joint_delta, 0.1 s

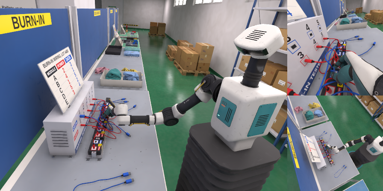R joints 22 25 67 -27 -64 128, 546 -571 919, 66 -23 -71, -34 -94 -2, 1, tips 15 36 124, 16 59 125, 7 45 63, -10 43 56, -22 42 51. Torso joints 402. Base. Camera 642 489 1619, -31 -84 -44, -95 31 8

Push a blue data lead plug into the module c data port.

R501499496500501500499t504532485i506469484m500500500r500500500l501499500 B500500500
